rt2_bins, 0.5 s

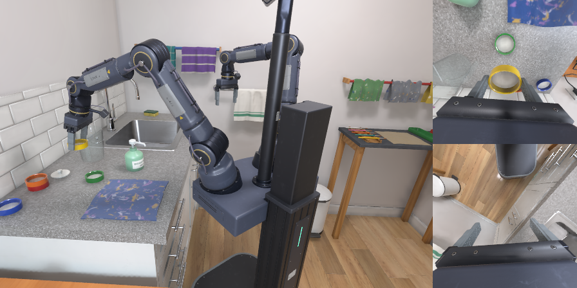R 429 -169 1154, 0 0 -100, 0 100 0, 110. L 438 555 1075, 16 19 -97, -77 63 0, 70. Base. Camera -564 657 1451, 73 -56 -39, -60 -80 3

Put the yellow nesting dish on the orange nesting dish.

0 128 128 128 128 128 128 0 148 207 100 128 127 128 102 128 128 128
